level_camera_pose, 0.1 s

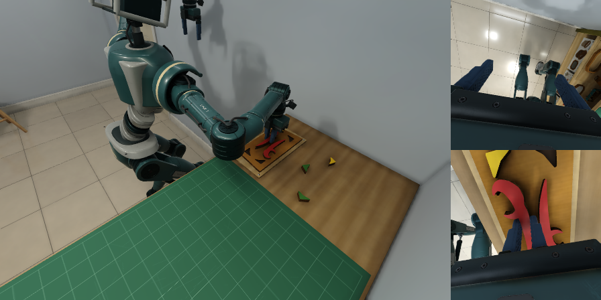R 203 538 632, 4 100 1, 68 -2 -73, 16. L -167 308 1190, 0 100 0, 68 0 -73, 110. Base. Camera 578, 2 70 72, 100 -4 0
R551635408504600501568498427016 L458577548500600500568500427110 B500500500

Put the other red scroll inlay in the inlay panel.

R550635407504600501568498427013
